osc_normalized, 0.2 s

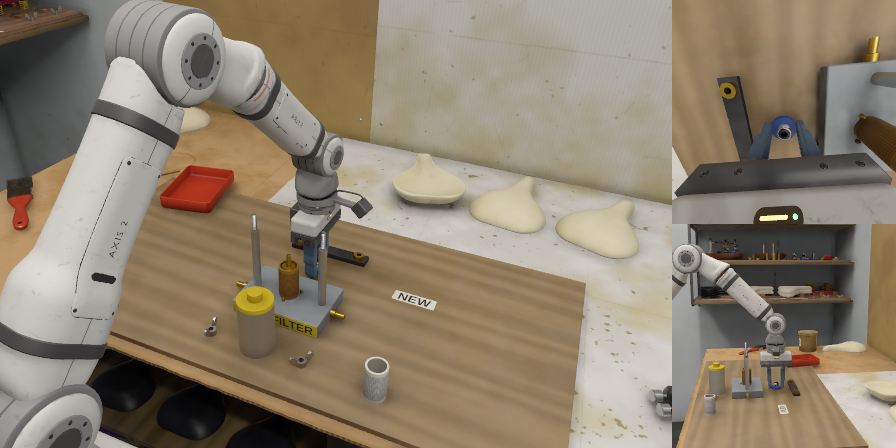R 599 -81 32, 0 0 -100, -100 2 0, 34. Base. Camera -181 -424 657, 79 31 -54, 38 -92 3

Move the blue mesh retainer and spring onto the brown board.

[0.001, -0.002, -0.034, 0.000, 0.000, 0.000, 0.45, 0.000, 0.000, 0.000]
